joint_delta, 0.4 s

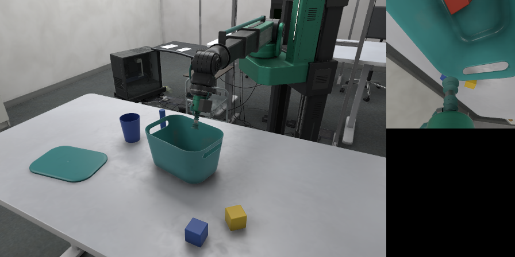R joints -53 92 148 156 0 -66 -59, 574 693 1010, 27 35 -90, -87 -31 -38, 40. Torso joints 650. Camera 726 1423 1421, -17 -86 -48, -98 21 -2

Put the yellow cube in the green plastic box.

R451483506505501615424500
